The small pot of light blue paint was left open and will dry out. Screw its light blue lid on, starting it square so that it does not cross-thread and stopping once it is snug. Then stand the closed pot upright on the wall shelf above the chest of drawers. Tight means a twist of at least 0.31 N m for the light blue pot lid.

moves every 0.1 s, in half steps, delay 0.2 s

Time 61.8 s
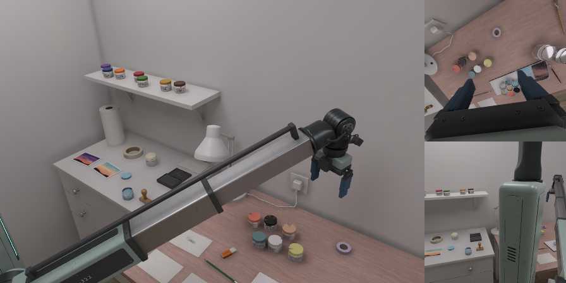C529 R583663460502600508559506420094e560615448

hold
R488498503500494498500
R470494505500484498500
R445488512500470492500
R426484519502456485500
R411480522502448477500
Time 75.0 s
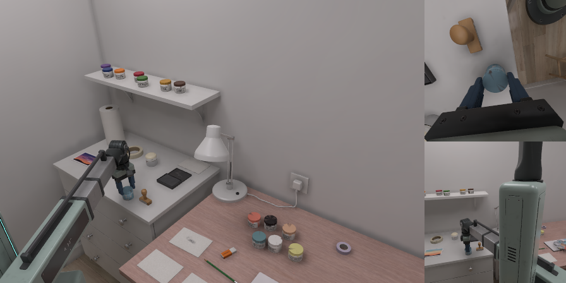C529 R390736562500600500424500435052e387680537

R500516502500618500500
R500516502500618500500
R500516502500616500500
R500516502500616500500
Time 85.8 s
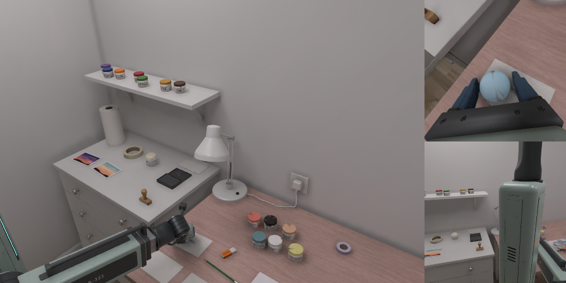C529 R458748501494577564600500509072e442701449

R502500500500500500460
R500500500500500500460
R500500500500500500460
hold
hold
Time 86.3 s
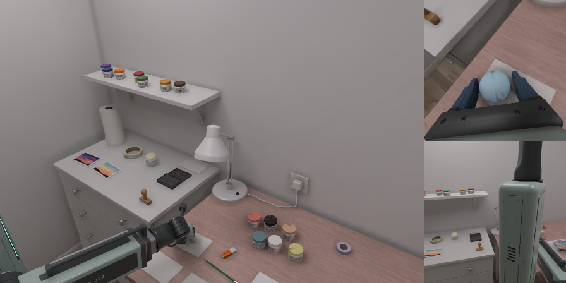C529 R458748501494576565600500509072e442702449

R500500500500500500460
R500500500500500500490
R500500500500500500490
R500500500500500500490
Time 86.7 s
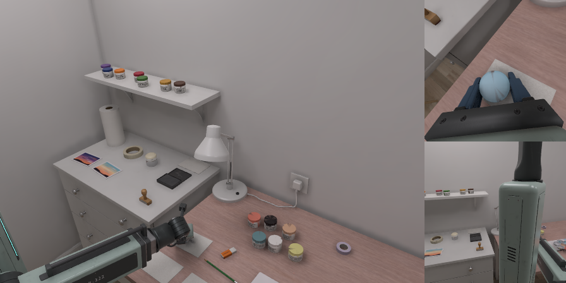C529 R458748501494576565600500509056e442702449

R500488500
R500470500
R496444507
R490422517
R478412534500502500500
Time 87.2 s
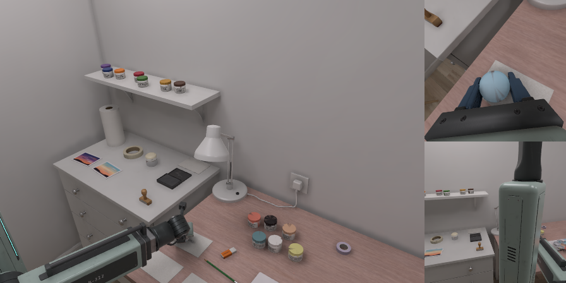C529 R458746502494576565600500509055e442699449

R468414551500504500500
R464418561500504500500
R465418565502504500500
R467414566502506500500
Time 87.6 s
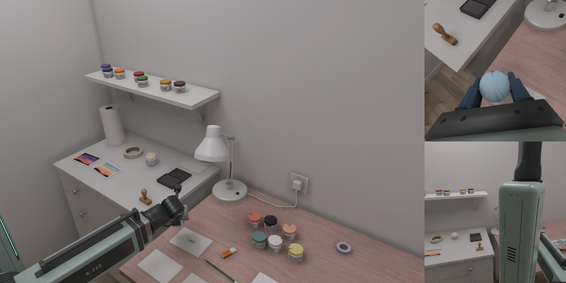C529 R454728508495577564600500507055e438685454

R471416565
R473414565500504502500
R477410564502504501500
R483408564502504500500
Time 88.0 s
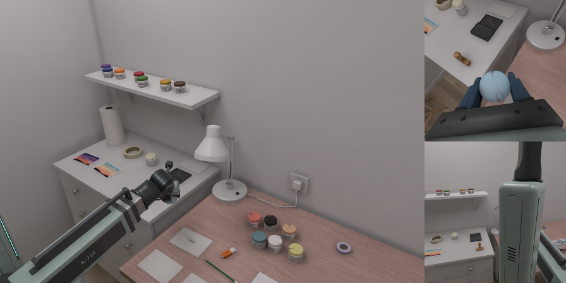C529 R447710522498577564600500504055e432671466

R488408561
R490406560500502500500
R494404559
R500406556500502502500
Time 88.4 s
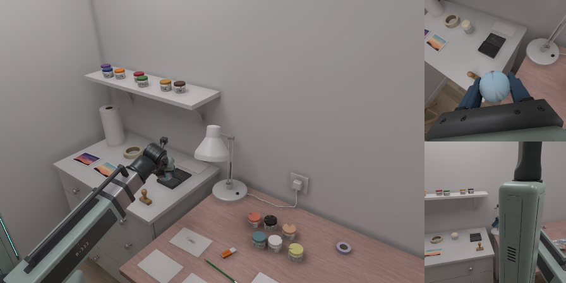C529 R443691535500576564600500501055e430655478

R502404555502502501500
R505404554502504500500
R507400554
R507402554
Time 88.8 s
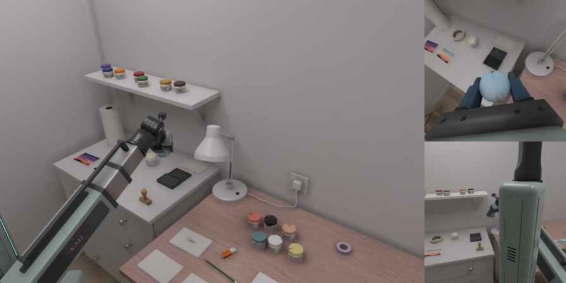C529 R443671547500576565600500499055e430637491

R507402554
R507402554500502500500
R507402554
R515408560
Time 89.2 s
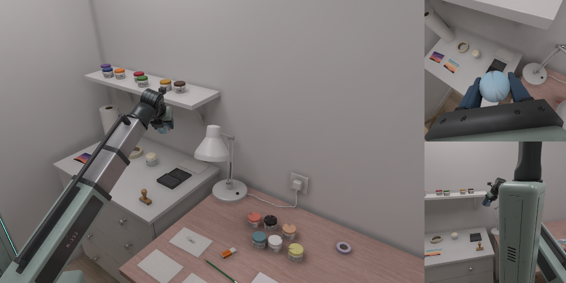C529 R444652557501576565600500498055e432618502

R525416566500502500500
R537436575
R547454581
R555478579
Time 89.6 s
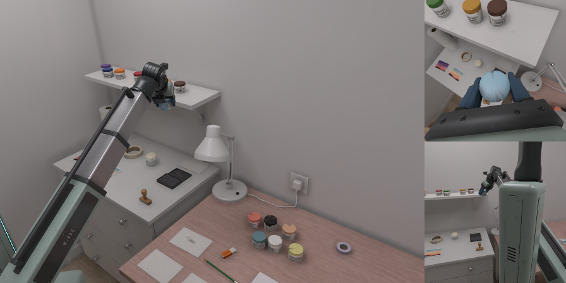C529 R447631571502577564600500497055e436599515

R561494578
R559506572
R559508570
R547518556
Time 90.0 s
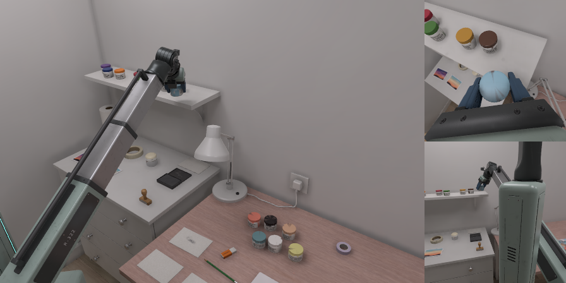C529 R458625588502577564600500496055e446593532

R535534541
R518536522
R506530509
R500524500
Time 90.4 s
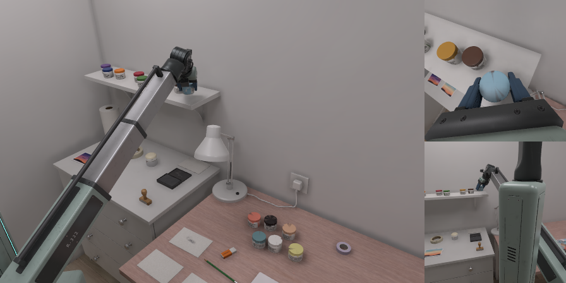C529 R468628599502577564600500496055e456596544

R500518498
R500510500
hold
hold
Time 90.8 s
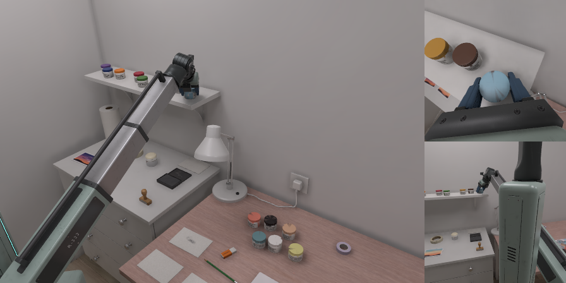C529 R469634601502576564600500496055e457601544

R500500500500500500500
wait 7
R500500500500500500513
hold
hold
hold
R500500500500500500504
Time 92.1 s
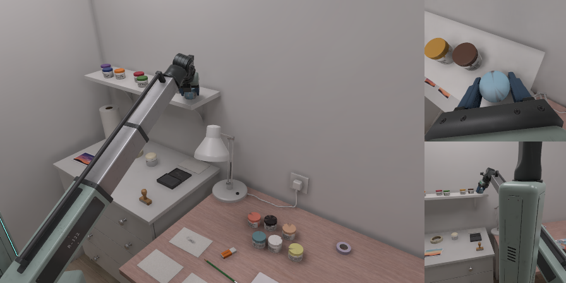C529 R469634601502576565600500496062e457601544

R500492490
R500482475500500500504
R499464455
R497448439500500500504
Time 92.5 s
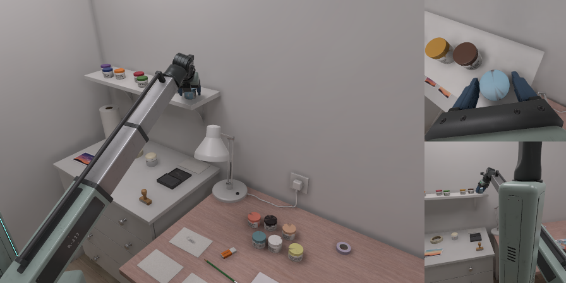C529 R469633600502576565600500496074e457601544

R497438431
R498438433
R499452447
R499466461
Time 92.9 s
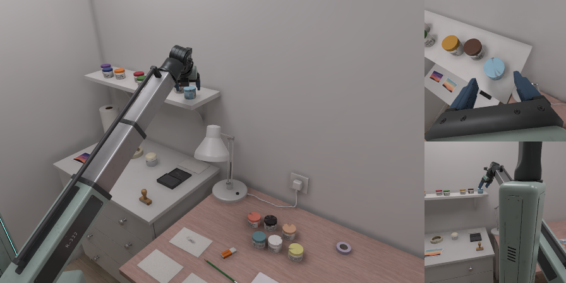C529 R469622587502576565600500496078e456592533

R499484482
R500492492500500500503
R500500500
hold
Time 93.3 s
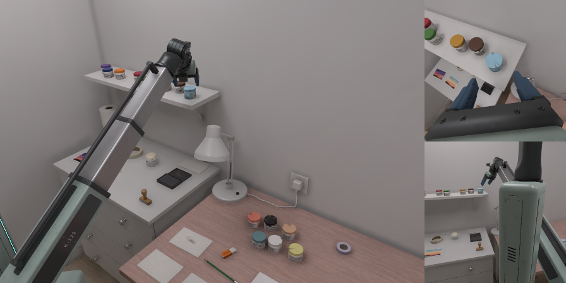C529 R469616580502576565600500496078e456585525

hold
hold
hold
hold
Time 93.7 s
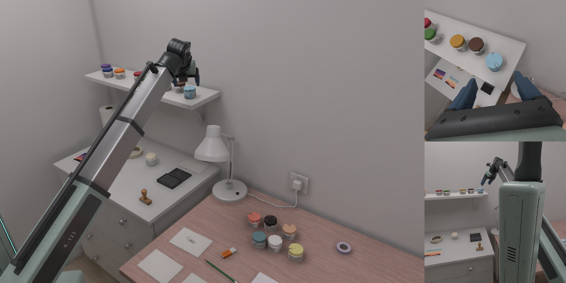C529 R469616580502576565600500496081e456585525

hold
hold
hold
hold
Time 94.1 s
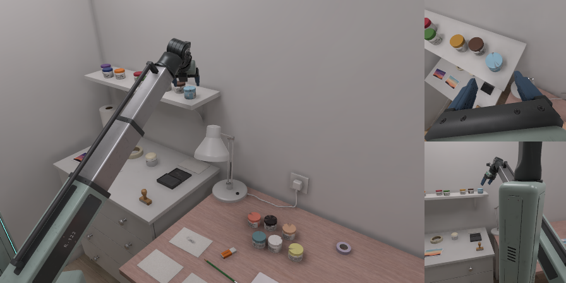C529 R469616580502576565600500496081e456585525

hold
hold
hold
hold
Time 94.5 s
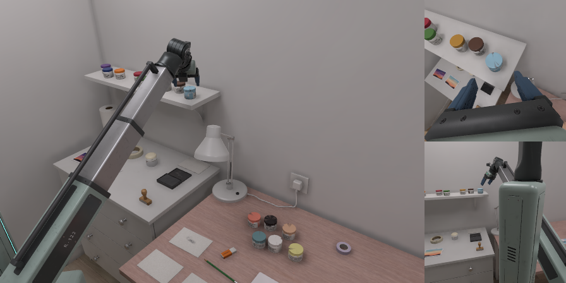C529 R469616580502576565600500496081e456585525

done
